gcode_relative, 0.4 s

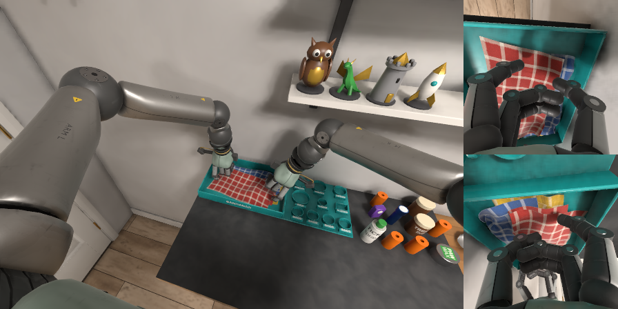R 607 29 54, 4 38 -92, -100 1 -3, 0, tips 0 -8 137, 23 33 146, 0 -20 106, -23 -21 107. L 640 215 45, 21 0 -98, 98 -1 21, 0, tips 0 27 140, 23 -33 147, 0 20 110, -23 20 110. Base. Camera 135 26 651, 69 22 -69, 31 -95 0

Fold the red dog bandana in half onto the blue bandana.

T1 G91 G1 X1.1 Y2.1 Z-9.1 A0.1 B5.2 C2.0 S0.0
T2 G91 G1 X-0.1 Y0.3 Z-5.3 A-0.5 B-0.1 C0.0 S0.0
T2 M100 (thumb) 0.0 -2.1 -1.7
